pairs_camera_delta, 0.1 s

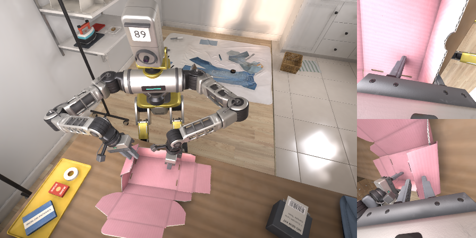R -199 161 810, 42 63 65, -89 17 41, 28. L -40 209 919, -13 63 76, 14 -75 64, 53. Base. Camera 850, 0 -65 -76

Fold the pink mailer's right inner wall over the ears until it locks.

R: position x=+7 y=+5 z=+2 rotation rx=+0.1 ry=+0.2 rz=-0.1 | L: position x=+1 y=+10 z=+14 rotation rx=+2.5 ry=+0.2 rz=+0.0 grip=+1 | base forward=+0 left=+0 turn_left=+0.0
